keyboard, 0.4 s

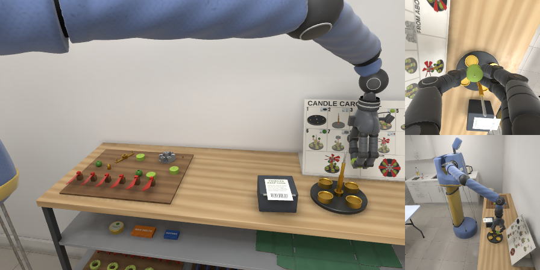R 493 497 851, -1 100 0, -6 0 -100, 27, tips 0 -23 176, 15 27 178, -15 26 177. Base. Camera 638, -2 41 91, 100 5 0

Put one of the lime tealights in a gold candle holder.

> d2 f51 w2 x15
